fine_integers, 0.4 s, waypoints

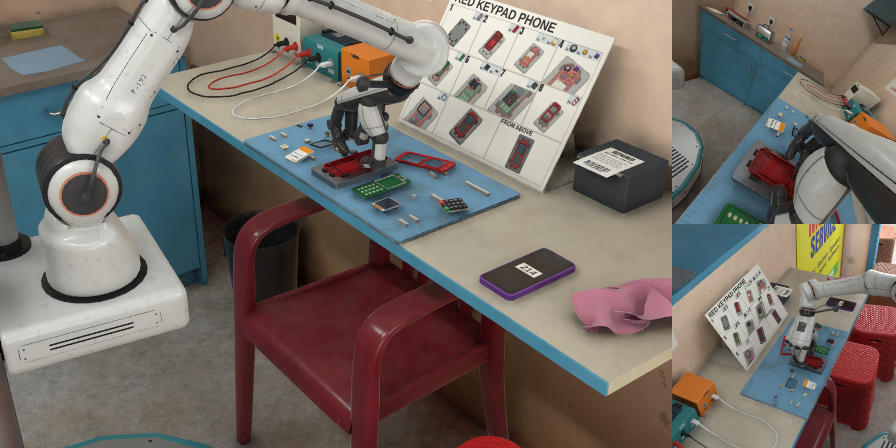R 588 89 26, -11 -1 -99, -15 99 0, 29, tips 23 31 155, 24 102 157, 9 62 103, -14 57 89, -30 55 80. Base. Camera -131 -1332 791, 37 79 -49, 90 -44 -2
58831,8851,2628,2325,-30257,51,2933,2322,3122,15506,2351,10158,15668,902,6214,10270,-1383,5731,8874,-3048,5520,8013,0,0,0

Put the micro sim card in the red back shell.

58857,8824,5414,2324,-30260,46,2944,2315,3121,15505,2354,10166,15664,903,6167,10465,-1380,5727,9400,-3019,5570,8431,-12,-19,0
